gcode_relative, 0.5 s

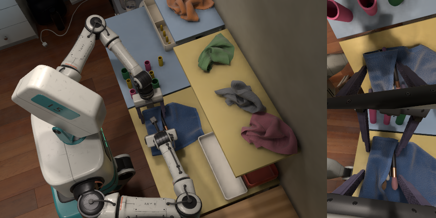R 360 68 22, 4 50 -86, 100 -9 0, 104. L 362 163 20, -1 -21 -98, 100 -9 0, 94. Base. Camera 267 -600 1515, 9 46 -88, 93 -35 -9

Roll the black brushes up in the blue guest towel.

T1 G91 G1 X-1.6 Y-0.4 Z0.2 A0.0 B0.0 C0.0 S96.7
T2 G91 G1 X-1.6 Y-0.2 Z0.0 A0.0 B0.0 C0.0 S86.5
